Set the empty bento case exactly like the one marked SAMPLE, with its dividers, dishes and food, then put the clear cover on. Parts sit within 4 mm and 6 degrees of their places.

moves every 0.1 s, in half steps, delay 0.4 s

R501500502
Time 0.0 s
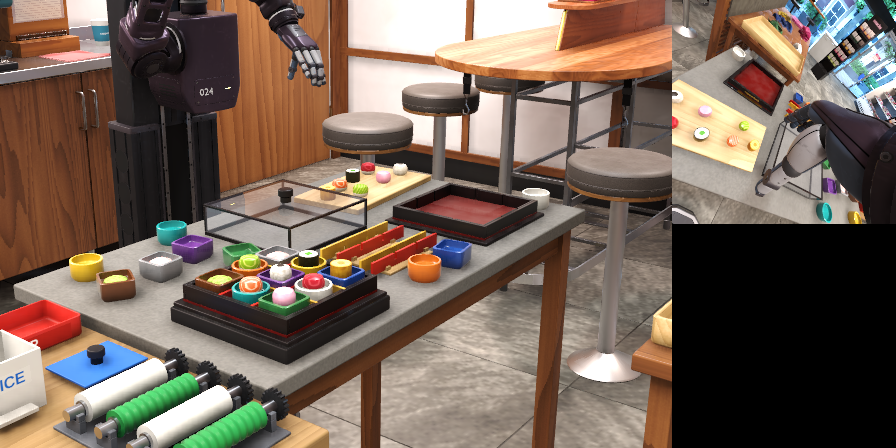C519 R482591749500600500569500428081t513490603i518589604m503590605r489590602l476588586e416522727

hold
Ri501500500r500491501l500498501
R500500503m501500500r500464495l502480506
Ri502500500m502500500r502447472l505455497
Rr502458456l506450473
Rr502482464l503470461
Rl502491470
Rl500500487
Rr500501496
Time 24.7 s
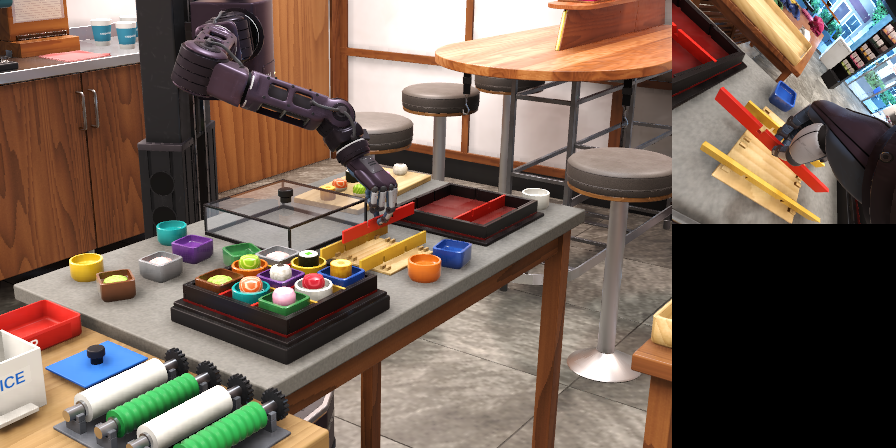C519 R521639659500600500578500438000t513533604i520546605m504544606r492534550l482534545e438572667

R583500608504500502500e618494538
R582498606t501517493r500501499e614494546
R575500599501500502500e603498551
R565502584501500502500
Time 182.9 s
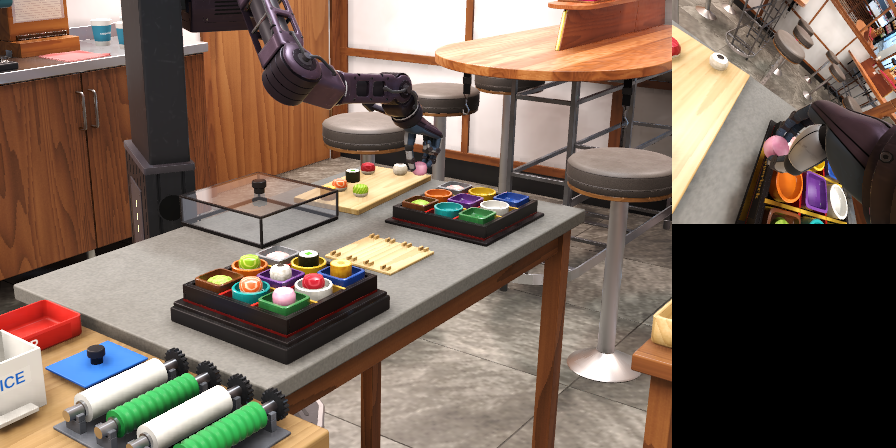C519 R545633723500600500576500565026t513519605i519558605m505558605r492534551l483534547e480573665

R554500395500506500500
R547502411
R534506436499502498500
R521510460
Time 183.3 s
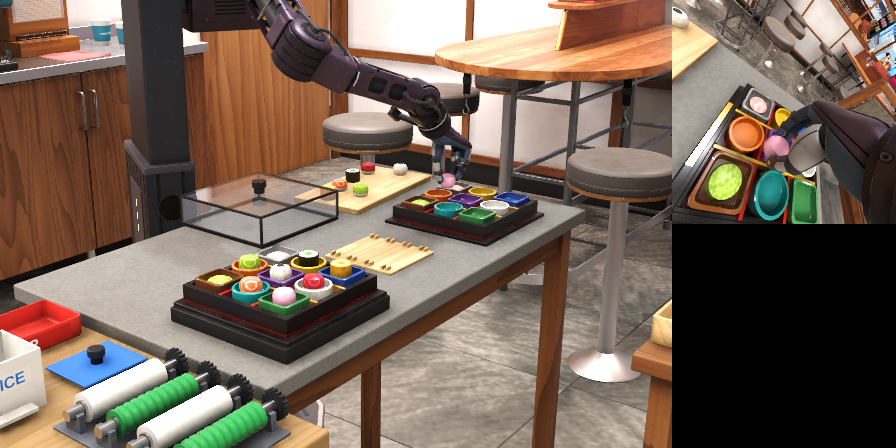C519 R557633699500600500578500562026t513519605i519558605m505558605r492534551l483534547e484563659

R509510479
hold
R500500500
hold
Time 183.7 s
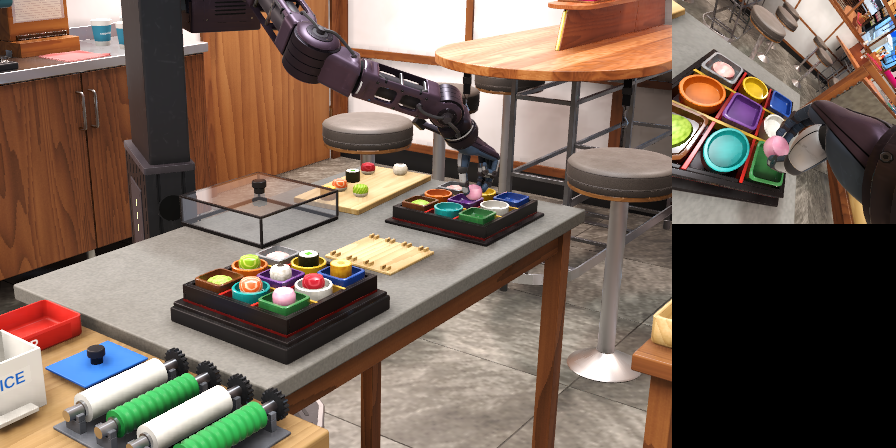C519 R567633681500600501580500560026t513519605i519558605m505558605r492534551l483534547e488565663

hold
hold
hold
hold
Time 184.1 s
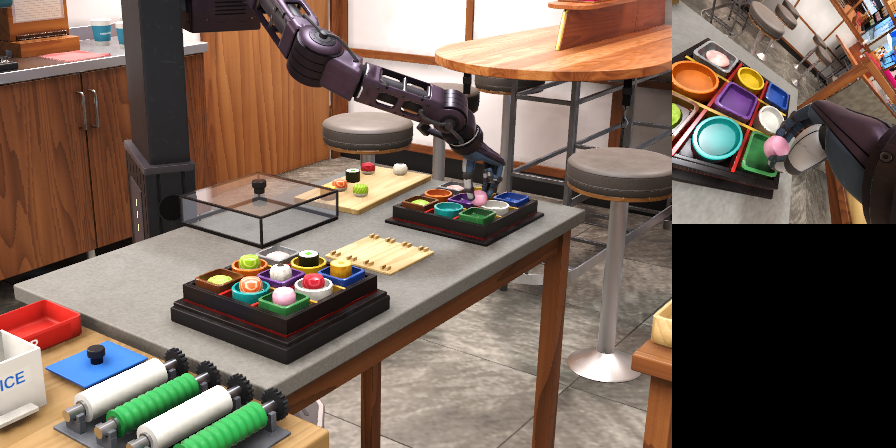C519 R569635678500600500580500560026t513519605i519558605m505558605r492534551l483534547e490566664

R498498504
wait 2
R498498501
hold
R498500501
R498508501
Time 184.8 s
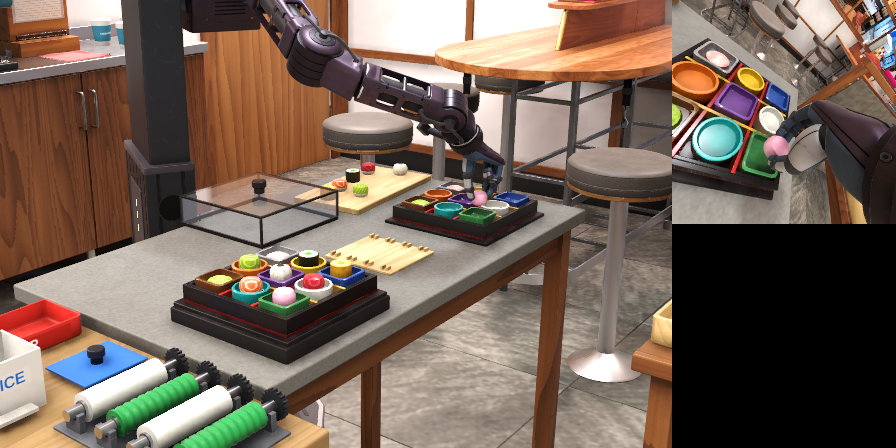C519 R568635678500600500580500560026t513519605i519558605m505557605r492534551l483534547e490566664

R497520503501500502500
R497526503
R497528503
R500520503
R498514504
hold
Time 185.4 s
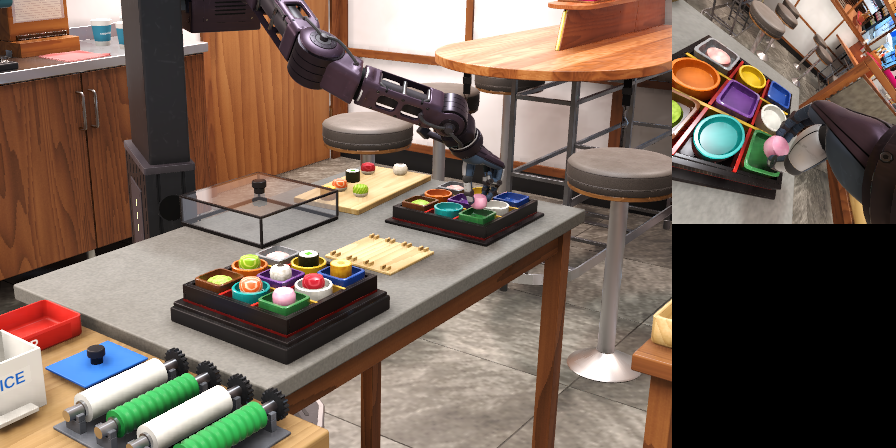C519 R568638678500600501580500560026t513519605i519558605m505557605r492534551l483534547e490567665

hold
hold
Rt500504499i500499500m500498499l500500499
Rt500501500m500499500l500500499
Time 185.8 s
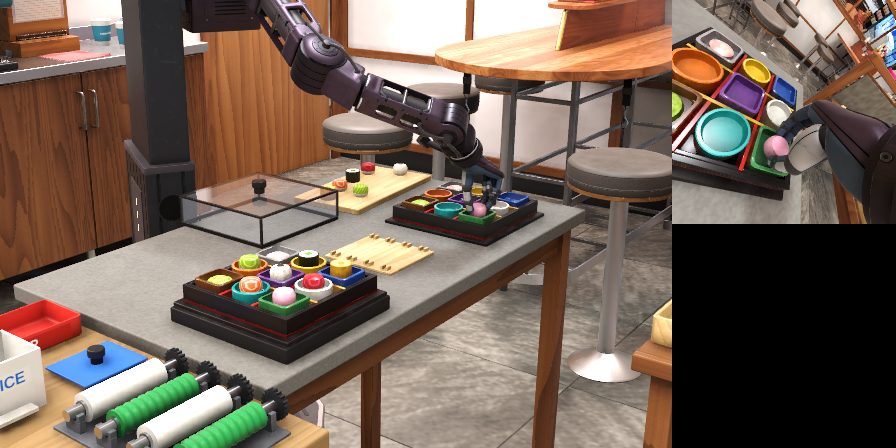C519 R568642678500600501580500560026t513519605i519558605m505557605r492534551l483534547e491570668

Rt500499500i500501500m500501500l500500501
Rt500497500i500503500m500503500l500500501
Rt500495500i500506500m500505500
Rm500506500r500500502l500500501
R498500501
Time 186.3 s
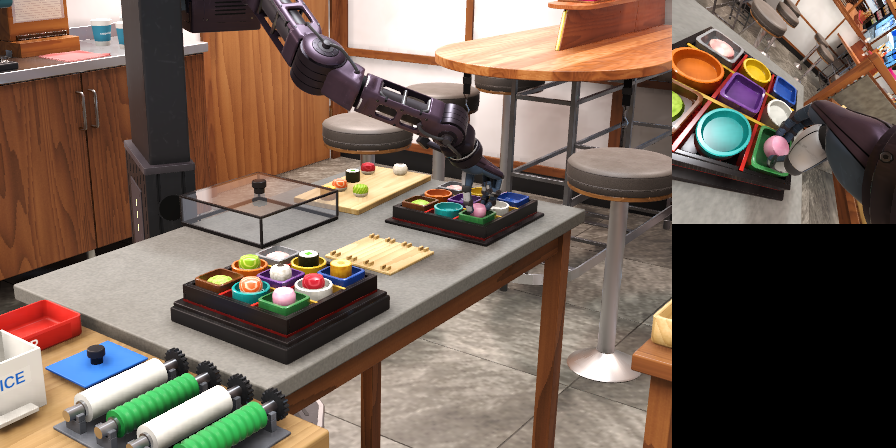C519 R568642678500600501580500560026t513519605i520558605m505558605r492534551l482534546e491571668

Rt500499500l500500501
R498496504i500501500r500500502l500500501
R498484507l500500501
R493472514
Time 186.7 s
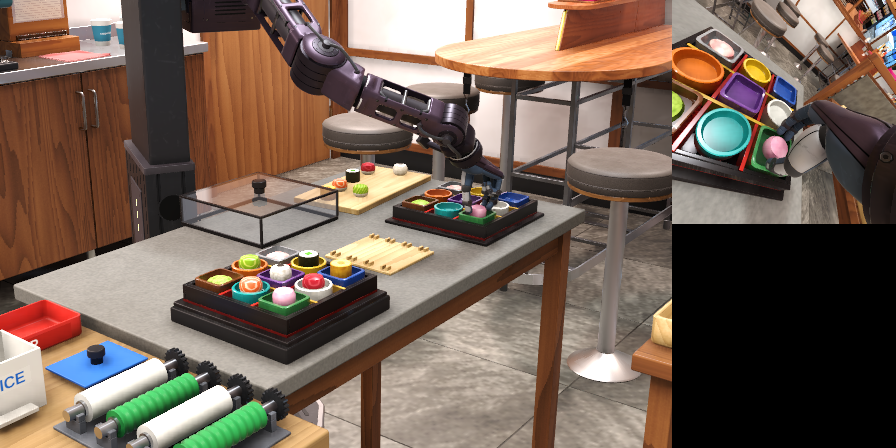C519 R568642678500600501580500560036t512514605i520563605m505563605r492534552l482534547e491571668

R479468540r500500501l500500501
R464470571500498500500t500501500
R448482601500496500500l501499501
R441490618500496500500
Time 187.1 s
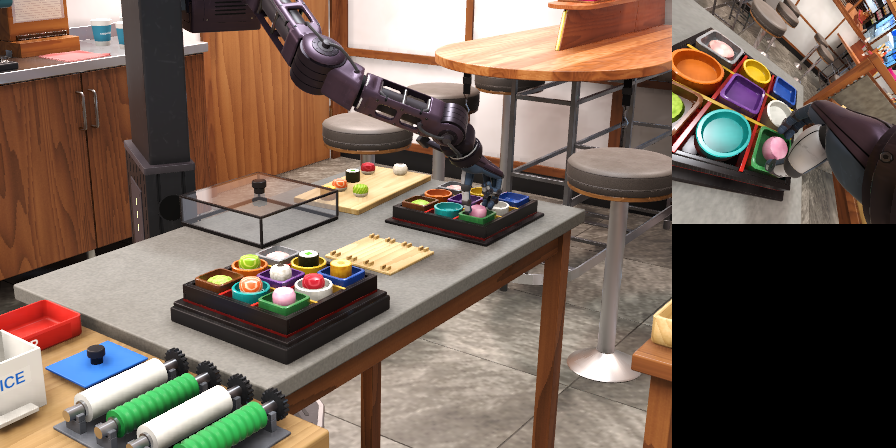C519 R568641679500600501580500560039t512513605i520564605m505565605r492534554l482534549e491570668

R437496626501496502500
R439498625501496502500
R439500625501496502500
R439500622502496499500
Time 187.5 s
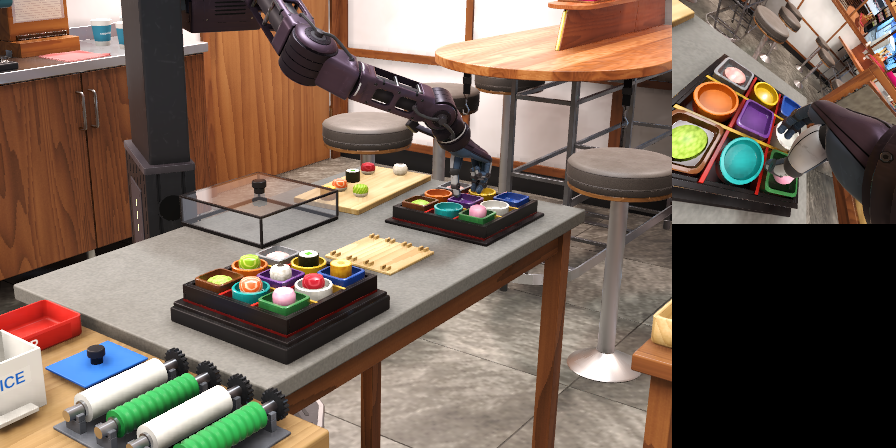C519 R562636690500600500580500561038t512514605i520565605m505565605r492534555l482533550e486565661

R441500621502496499500
R439500622500496500500
R441498621500496500500
R441500621500496500500
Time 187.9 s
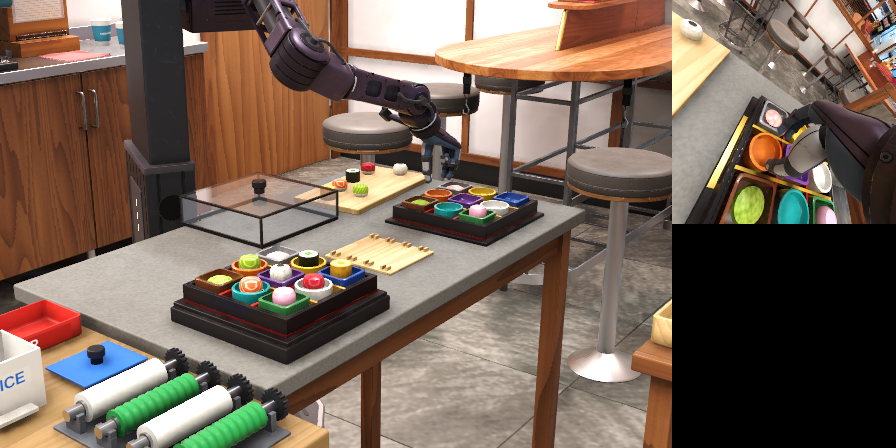C519 R550635714499600500578501563038t512514605i520565605m505565605r492534555l483533550e482569662

R441500621500496500500
R441500621500496500500
R441500621500496500500
R442504616500496500500
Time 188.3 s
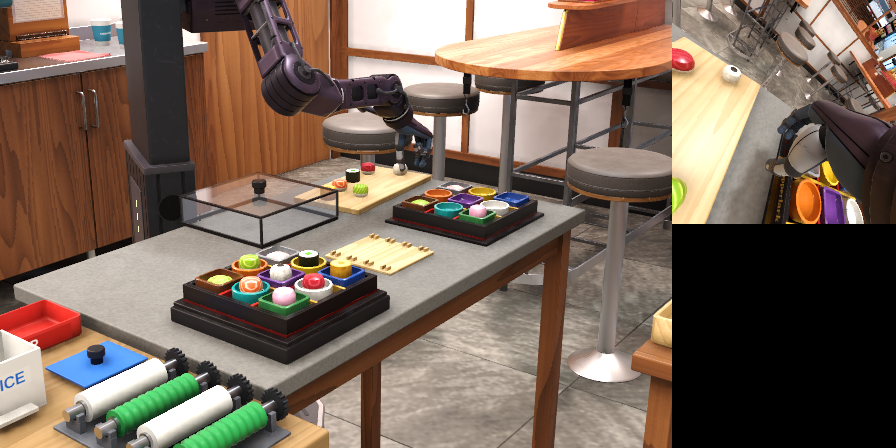C519 R538635738500600500576500565038t512514605i520565605m505565605r492534555l483533550e478582673

R450508601500496500500
R459516584500496500500
R474522552
R485524526
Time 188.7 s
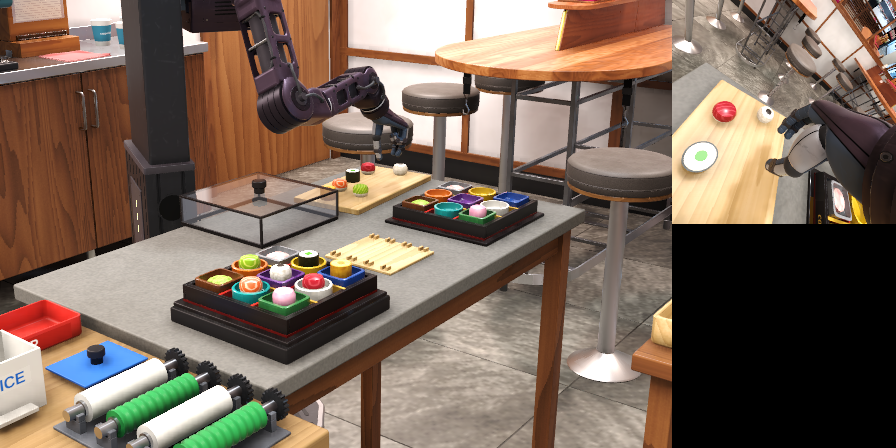C519 R526635762500600500574500567038t512514605i520565605m505565605r492534555l483533550e474595689

R497518508
hold
hold
hold
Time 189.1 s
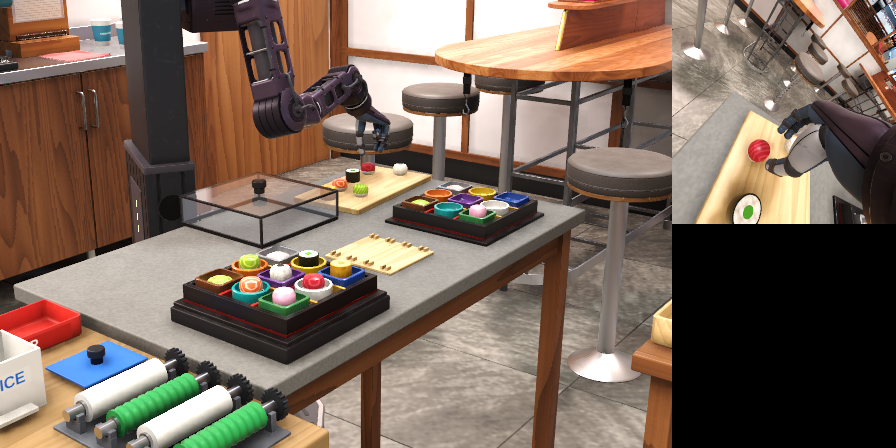C519 R518638778500600500573500568038t512514605i520565605m505565605r492534555l483533550e470601703

R498500501
hold
hold
hold
R500516500t500498500i500502500m500502500
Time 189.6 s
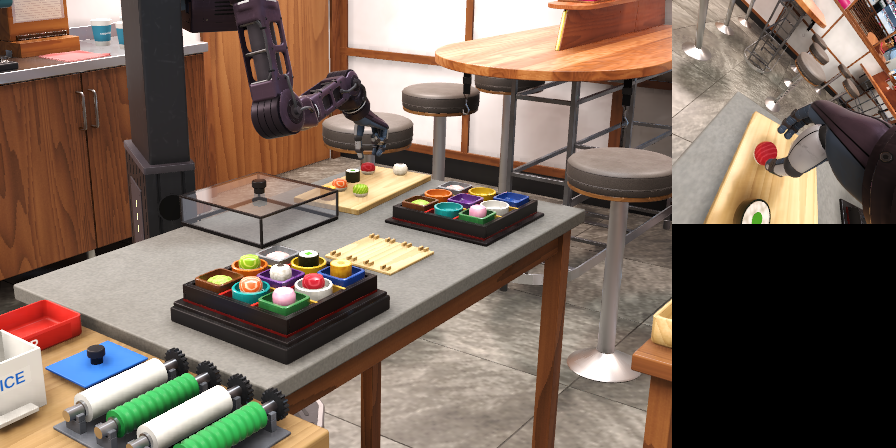C519 R518640779500600500573500569038t512514605i520565605m505565605r492534555l483533550e470601704

R498530501
R498536501
R498530501
R498520501
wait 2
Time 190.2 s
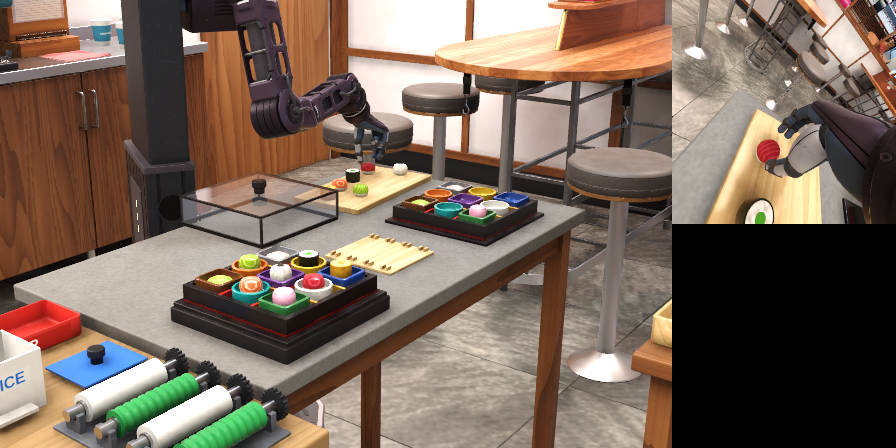C519 R518643779500600500573500568040t512513605i520566605m505566605r492534555l483533550e469601703

hold
Rt500506500i500495500m500495500
hold
Ri500495500m500495500
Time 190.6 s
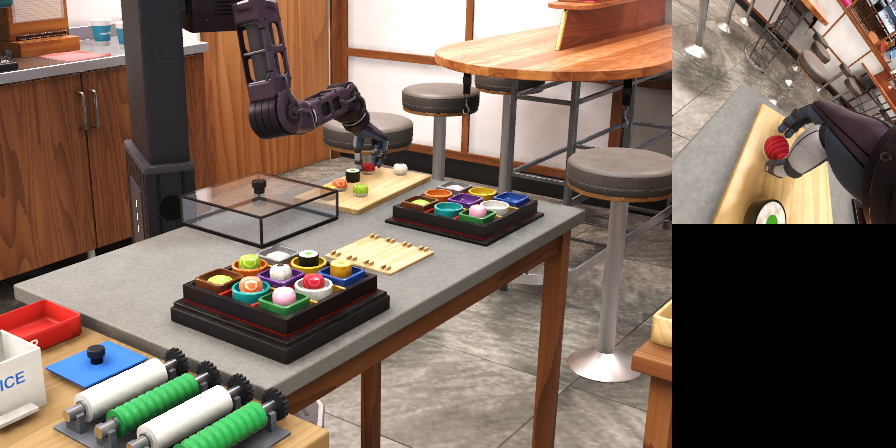C519 R518647779500600500573500569041t512512605i520566605m505567605r492534555l483533550e468601704

Rt500505500i500495500m500495500
Rt500505500i500495500m500495500
Rt500501500i501500500m500499500
Rt501505499i500499500m500498499r500500499l500500499
Rr500500498l500500498
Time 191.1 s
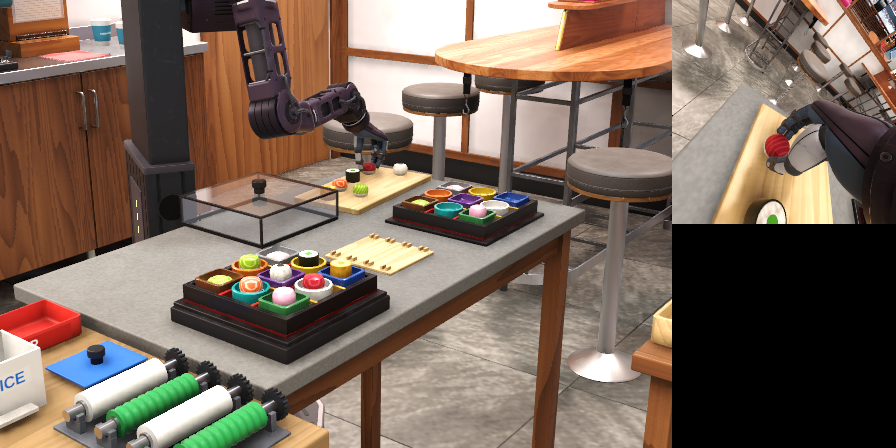C519 R518647779500600500573500569032t512517605i520562605m505562605r492534555l483533550e468601704

Rt500507498i499496499m500497499r500500497
Rt500506499l500500498
R500492503t500505499m500496499r500500498
R500478503l500501499
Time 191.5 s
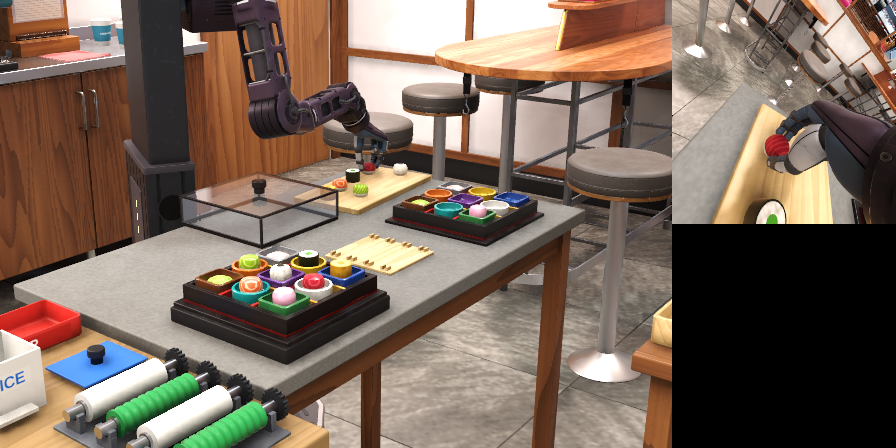C519 R518647779500600500573500569029t513519605i520560606m505560605r492534555l482533549e468601704

R505454496
R511432485
R530430461
R552450428500502500500
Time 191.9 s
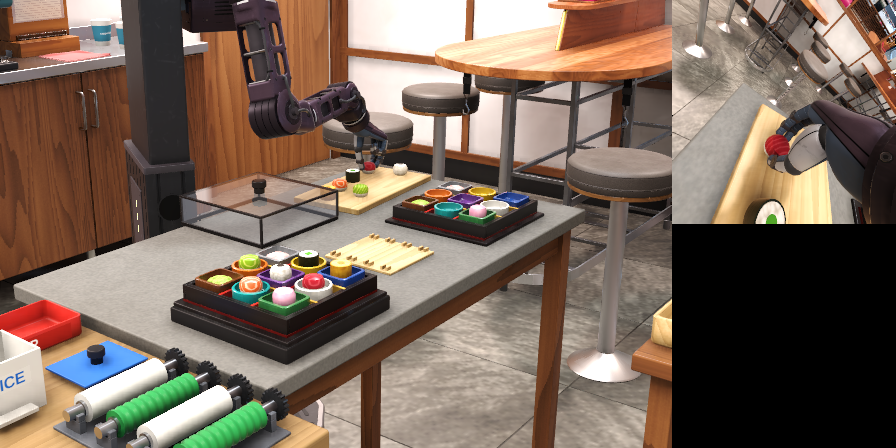C519 R518646779500600500573500568027t513520605i520559605m505559605r492534552l482533547e468601704

R569476403500504500500
R576492392500506500500
R576498389
R576500392498504501500
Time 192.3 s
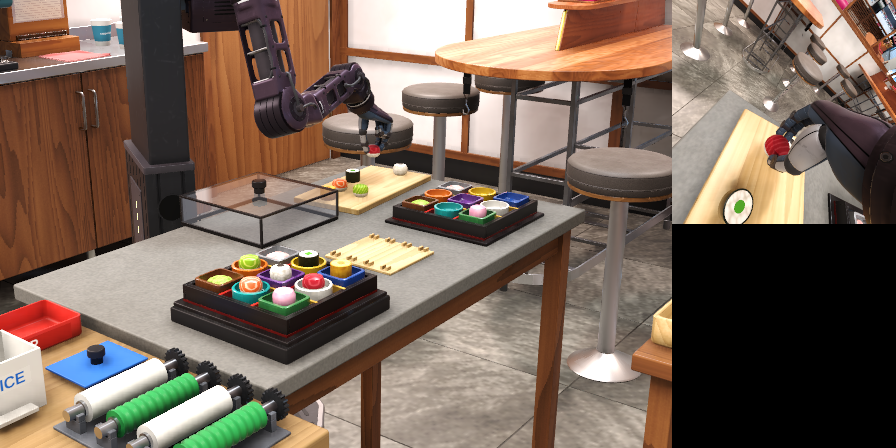C519 R521635774500600500573500568026t513520604i520559605m505559605r492534552l482534547e472600700

R577500391497504500500
R576498392499506498500
R576498392
R576498392500506500500
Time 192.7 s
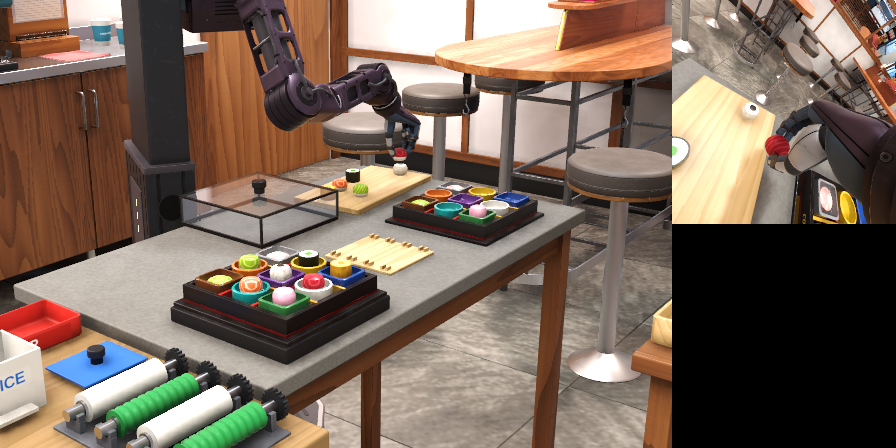C519 R536633752500600500575500566026t513520604i520559605m505558605r492534552l482534547e478591685

R577498391
R576500392500504500500
R574500393499504498500
R574498393499506498500
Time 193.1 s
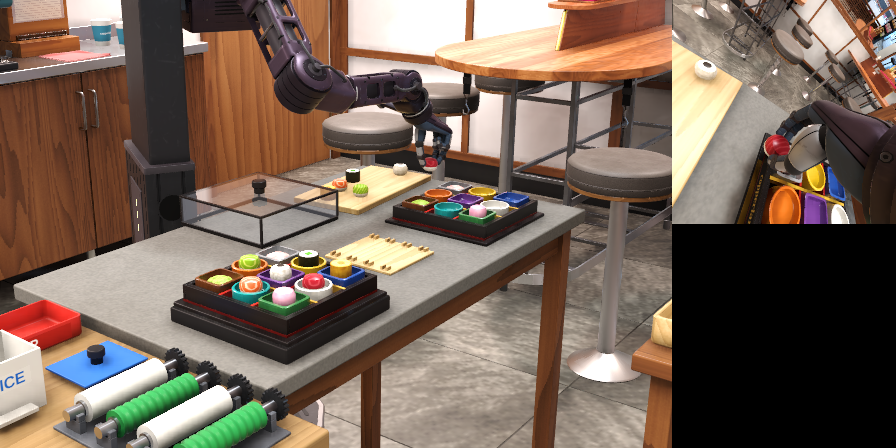C519 R552633730500600500577500564026t513520604i520559605m505558605r492534552l482534547e484580673

R568498401
R558502418500504500500
R543506439
R527510461499502498500
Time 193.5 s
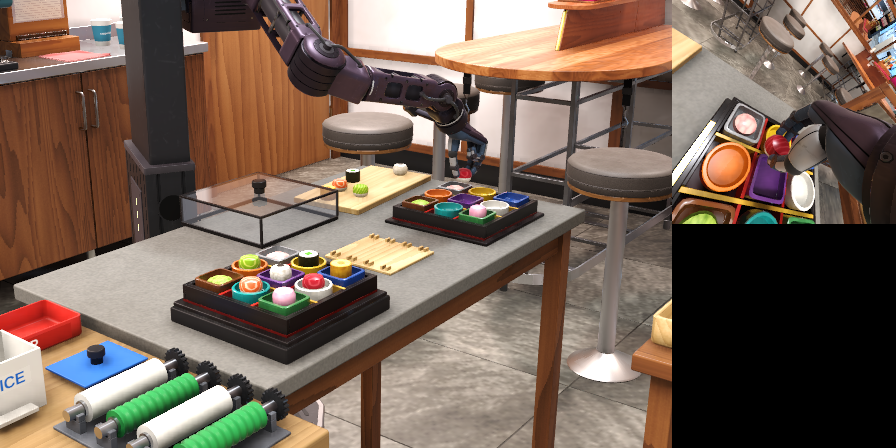C519 R567633709500600500579500562026t513520604i520559605m505558605r492534552l482534547e490571668

R513508481
R503506495
R500500500
hold
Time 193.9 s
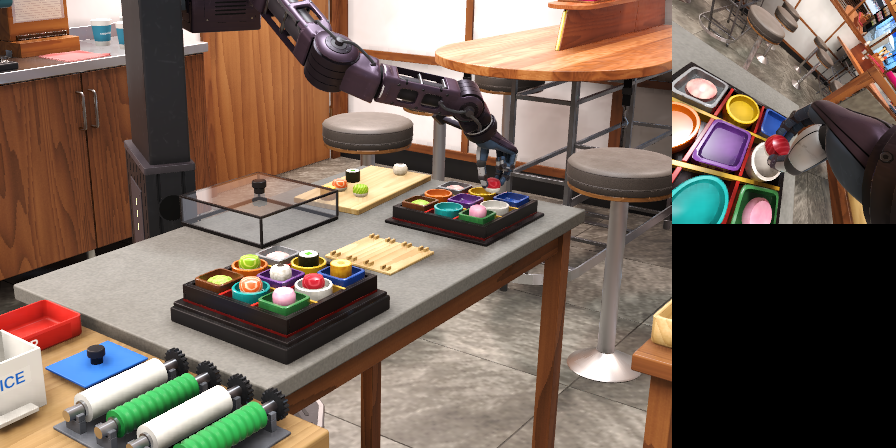C519 R578634693500600500580500560026t513520604i520559605m505558605r492534552l482534547e497570672

hold
hold
hold
R497498503
hold
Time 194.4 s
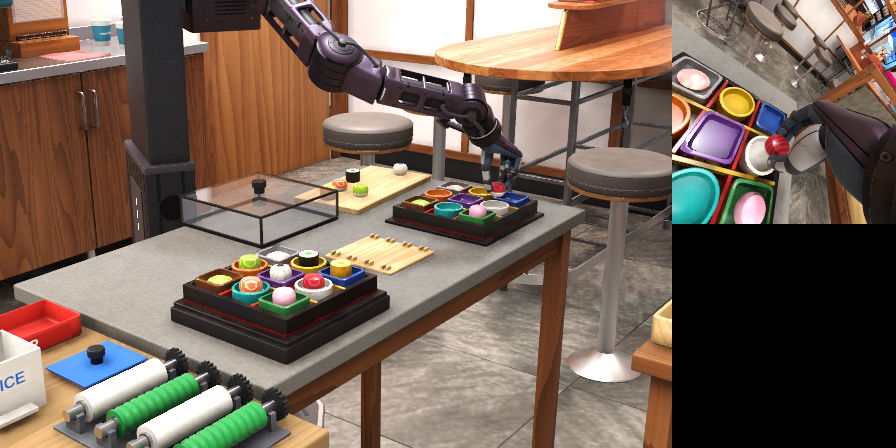C519 R579635691500600500580500559026t513520604i520559605m505558605r492534552l482534547e498571674

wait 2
R497508503
R496518501
R496528501
R497528500
R498522501
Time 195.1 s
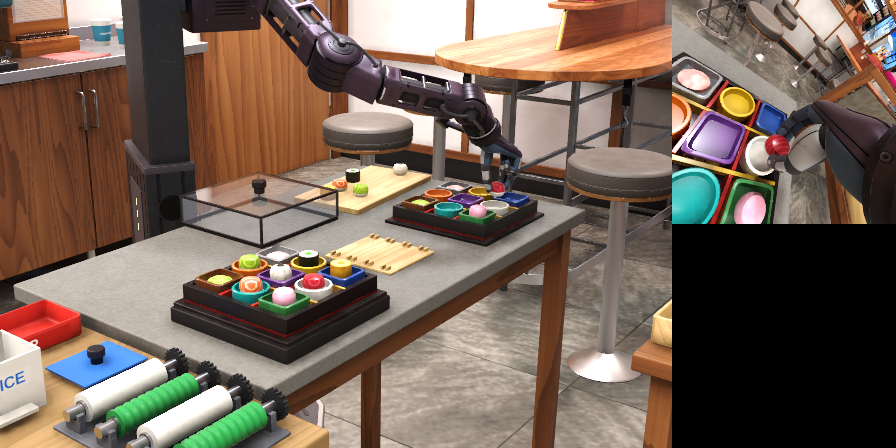C519 R579635691500600500580500559026t513520604i520559605m505558605r492534552l482534547e498570674

R498514501498500501500
hold
hold
hold
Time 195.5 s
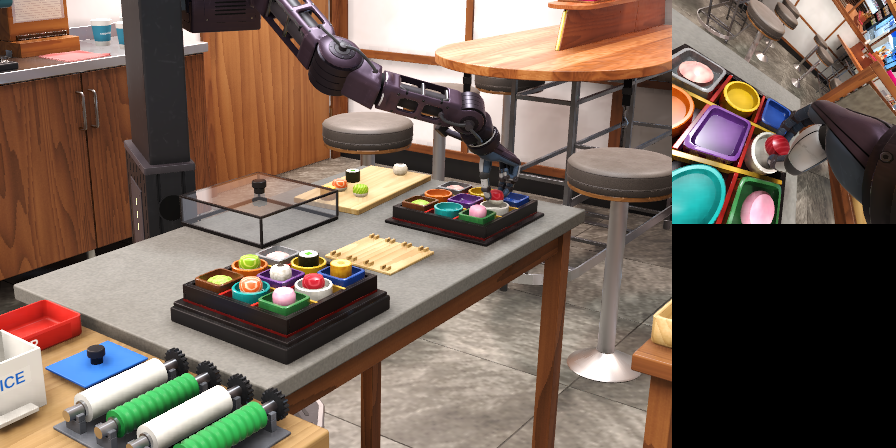C519 R579639691500600500580500559026t513520604i520559605m505558605r492534552l482534547e499573676

R498498501t499504500i500499500m500499500l500500499
Rt500501500l500500499
Rt500499500i500501500m500501500l500500501
Rt500497500i500503500m500503500l500500501
Rt500495500i500505500m500505500
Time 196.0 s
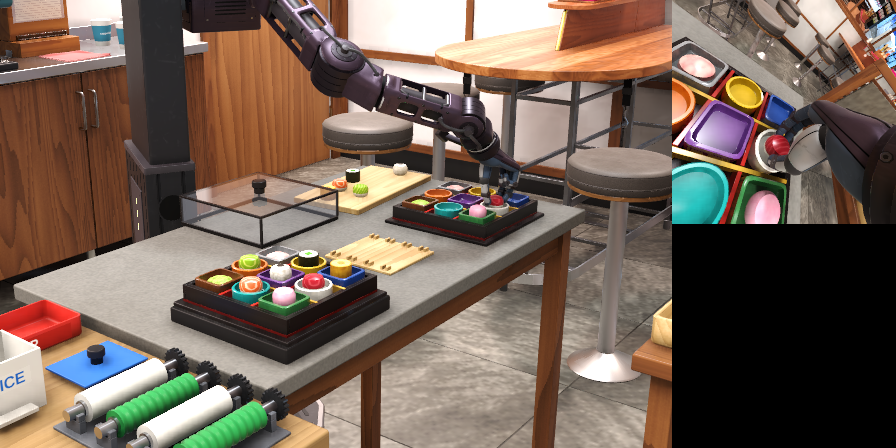C519 R579641691500600499580501560026t513520604i520559605m505558605r492534552l482534547e500573677

hold
Rm500503500r500500502l500500501
hold
R497496503l500500501
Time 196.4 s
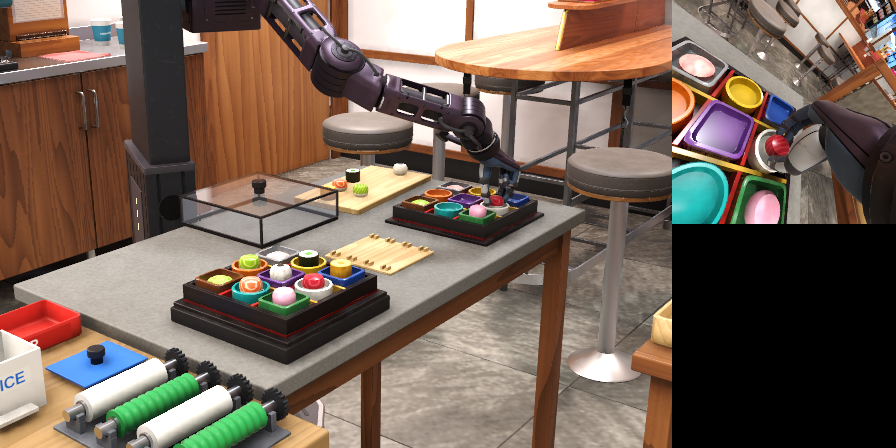C519 R579641691500600499580501559029t512518605i520560605m505560605r492534551l482534547e500573678

R495482504i500501500r500500502l500500501
R488466505500496500500l500500501
R458460518500484500500l501499502
R420464535500468500500
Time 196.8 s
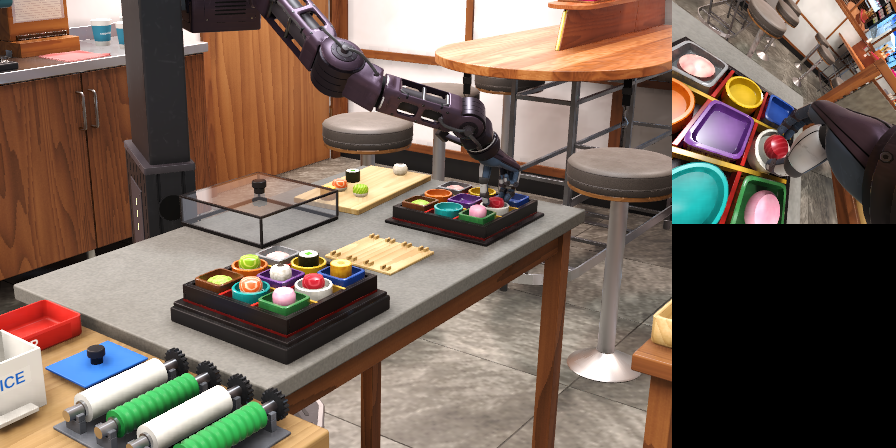C519 R579641691500600499580501559037t512514605i520564605m506564605r492534553l482534548e500573678

R389476552501456502500r500500501
R371486559501450502500
R364496563501446502500
R365500561501446502500
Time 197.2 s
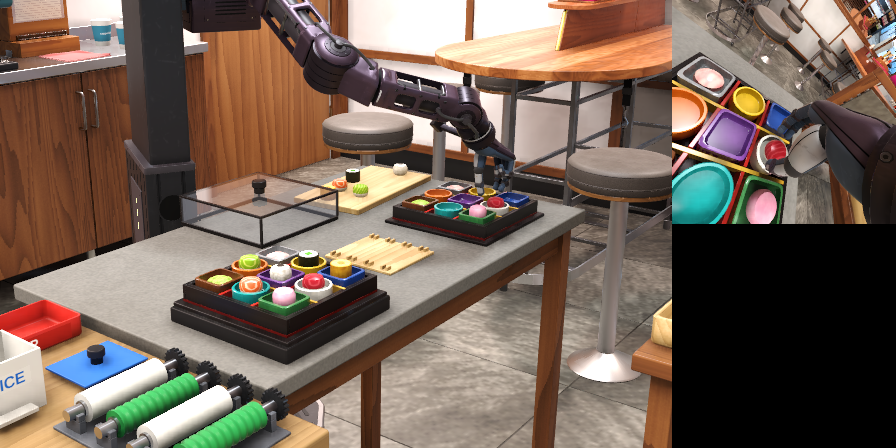C519 R574636693500600499576501565038t512514605i520565605m506565605r492534555l482533550e496571672

R365500561501446502500
R367500563501446502500
R367500563501446502500
R365500561501446502500
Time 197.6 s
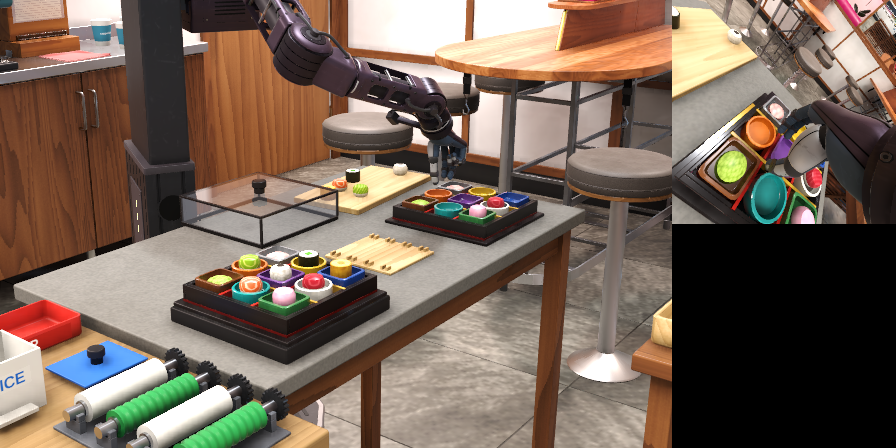C519 R549633704500600499551501586038t512514605i520565605m506565605r492534556l483533550e484565661

R367502560501448502500
R371504559501448502500
R386512554501454502500
R410522543500464500500
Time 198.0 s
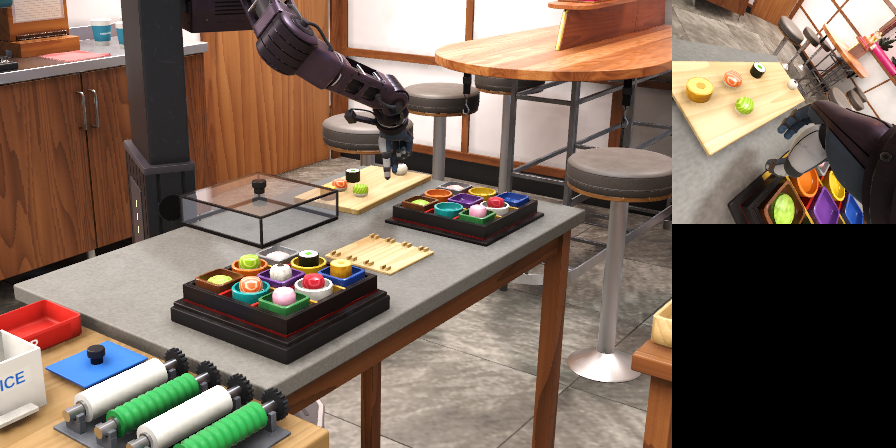C519 R523633716500600499517501599038t512514605i520565605m506565605r492534556l483533550e478559655

R444530527500478500500
R473530515501488502500
R494520505
hold
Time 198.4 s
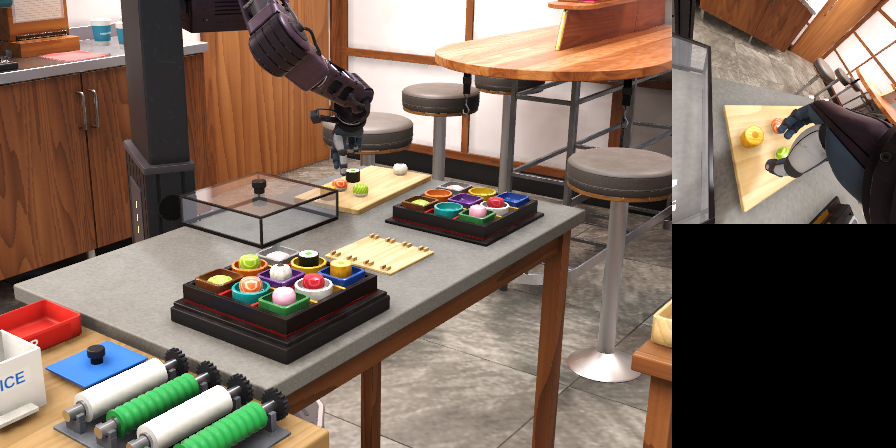C519 R499635726500600500484500599038t512514605i520565605m506565605r492534556l483533550e475560654

R500502503
hold
hold
R500514500t500498500i500502500m500502500
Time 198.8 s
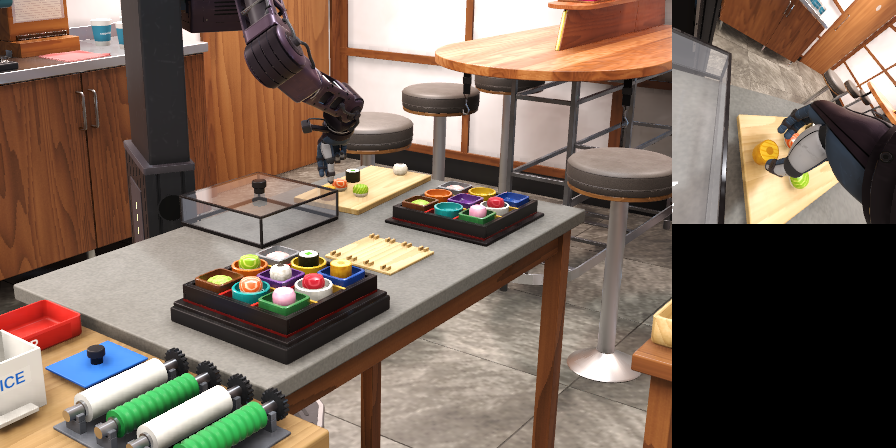C519 R494640729500600500476500597038t512514605i520565605m506565605r492534556l483533550e472565657

R500526500
R500532503
R500530503499500498500
R500520503
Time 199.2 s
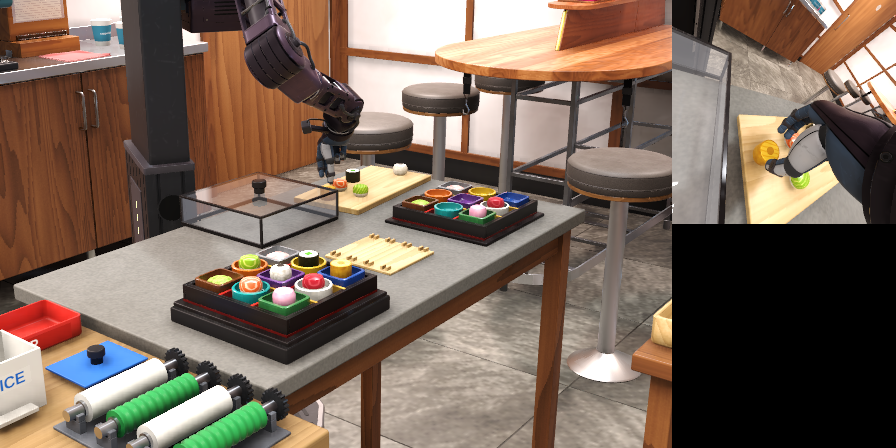C519 R494640729500600500476500597038t512514605i520565605m506565605r492534556l483533550e472566657

hold
hold
hold
hold
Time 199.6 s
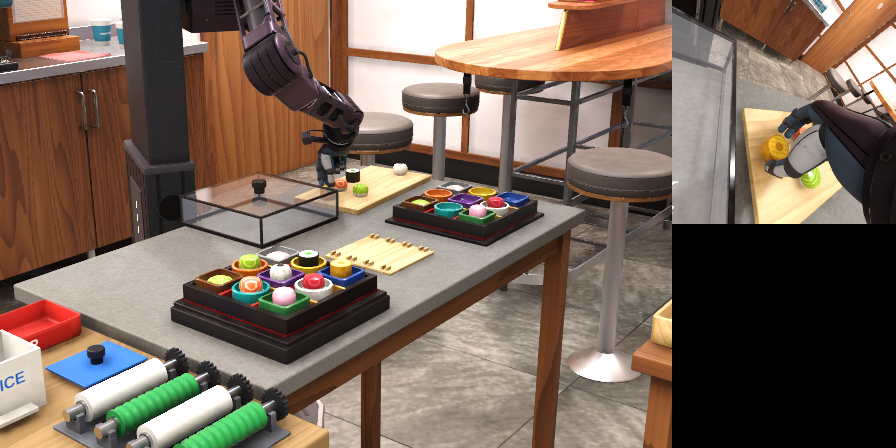C519 R494646729500600500477500597042t512512605i520567605m506566605r492534556l483533550e471569659

hold
R501500502
hold
hold
R501500502
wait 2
Rt501506500i500495500m500495500
hold
Rt500506500i500495500m500495500
Rt500505500i500495500m500495500
Rt500502500m500494500
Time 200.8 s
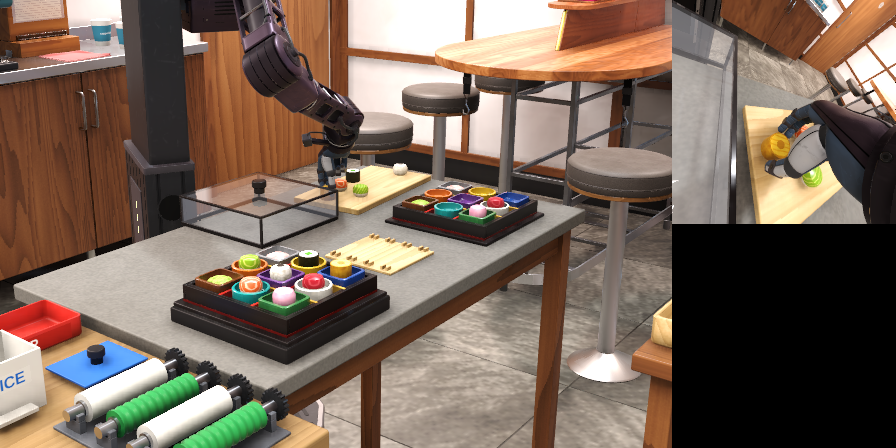C519 R494647729500600500477500597041t512512605i520566605m506566605r492534556l483533550e471570659

Rt500502499i500499500m500499499
Rt500506499m500499499r500500498l500500498
hold
Rt500506499i500498499m500497499r500500497l500500498
Ri500497499l500500498
